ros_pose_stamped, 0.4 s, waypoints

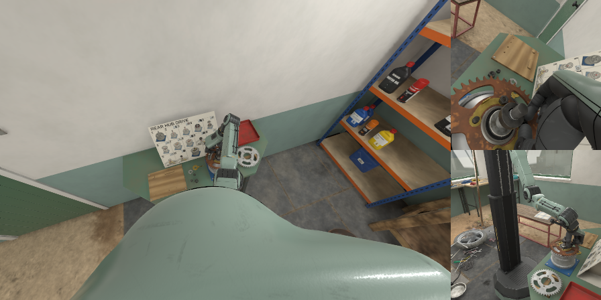R 623 -81 142, 0 -9 -100, 7 99 -9, 0, tips 22 41 129, 25 68 130, 8 52 87, -13 49 78. Base. Head -14 58. Camera 97 -17 993, 52 -13 -84, -24 -97 0
pose: {position: {x: 0.6226, y: -0.0808, z: 0.1422}, orientation: {x: 0.034, y: 0.998, z: -0.044, w: 0.002}}
gripper: {position: 0.0004}
thumb: {thumb_x: 0.0222, thumb_y: 0.0408, thumb_z: 0.1289}
index: {index_x: 0.0246, index_y: 0.0683, index_z: 0.1301}
middle: {middle_x: 0.0080, middle_y: 0.0524, middle_z: 0.0874}
ring: {ring_x: -0.0135, ring_y: 0.0486, ring_z: 0.0777}
base: {forward: 0.0000, left: 0.0000, turn_left: 0.000}
head: {pan: -0.243, tilt: 1.006}

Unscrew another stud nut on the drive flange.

pose: {position: {x: 0.6208, y: -0.0778, z: 0.1422}, orientation: {x: -0.306, y: 0.951, z: -0.040, w: 0.016}}
gripper: {position: 0.0000}
thumb: {thumb_x: 0.0232, thumb_y: 0.0508, thumb_z: 0.1249}
index: {index_x: 0.0256, index_y: 0.0608, index_z: 0.1262}
middle: {middle_x: 0.0081, middle_y: 0.0524, middle_z: 0.0811}
ring: {ring_x: -0.0135, ring_y: 0.0486, ring_z: 0.0721}
